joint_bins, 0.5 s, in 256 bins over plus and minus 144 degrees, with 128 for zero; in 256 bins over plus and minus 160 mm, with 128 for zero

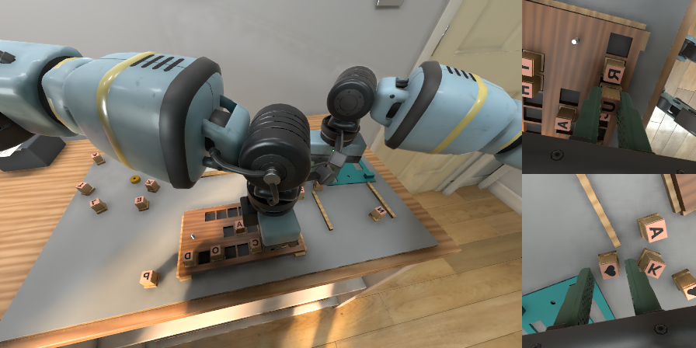R joints 126 34 -89 98 93 -91 -113, 534 -150 874, 0 1 -100, 6 100 1, 34. L joints 140 11 -99 113 -76 79 20, 376 -15 886, -1 1 -100, -98 -19 0, 17. Torso joints 322. Base. Head 0 47. Camera 220 0 1222, 68 0 -73, 0 -100 0

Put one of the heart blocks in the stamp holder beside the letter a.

127 128 128 128 127 129 128 5 126 128 126 128 126 127 129 1 128 128 128 128 128 128
